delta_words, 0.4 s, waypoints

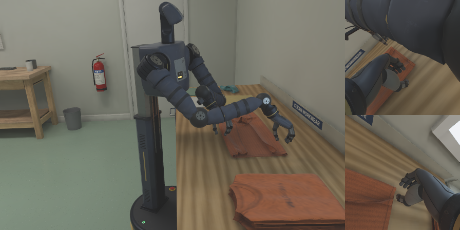R 508 602 1254, -2 100 0, 98 2 -22, 26, tips 15 26 124, 21 67 125, 4 68 125, -12 68 122, -28 70 109. L 218 578 1303, -4 99 -11, -93 1 37, 30, tips 15 -24 124, 21 -69 125, 4 -69 125, -13 -70 122, -27 -72 109. Base. Camera 1490, -2 34 94, 100 4 0

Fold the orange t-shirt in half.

R right 0 open 1t500500500i500500500m500500500r500500500l500500500 L right 27 down 17 near 30 tipaway 4 ccw 4 tipright 3 open 1t500500500i500500500m500500500l500500500 B500500500
